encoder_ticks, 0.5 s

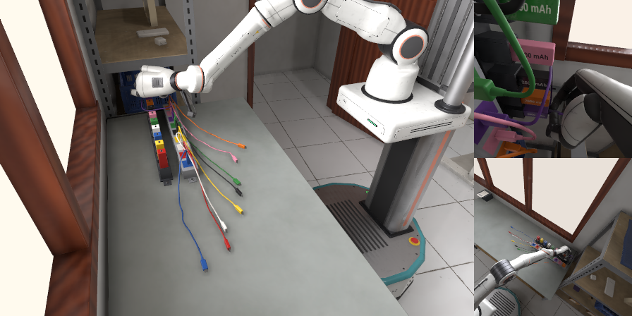R joints 14 60 73 64 -44 -89, 860 -364 108, 13 -87 -47, 98 4 19, 0, tips 21 54 154, 26 77 157, 10 64 89, -15 61 79, -32 59 72. Torso joints 565. Base. Camera 882 821 651, -25 -76 -61, -95 31 0
2206,2728,2882,2775,1547,1039,0,21,54,154,26,77,157,10,64,89,-15,61,79,-32,59,72,565,0,0,2048

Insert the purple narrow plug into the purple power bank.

2206,2722,2879,2796,1560,1000,1,27,73,144,30,57,145,9,64,88,-15,62,78,-31,59,72,566,0,0,2048
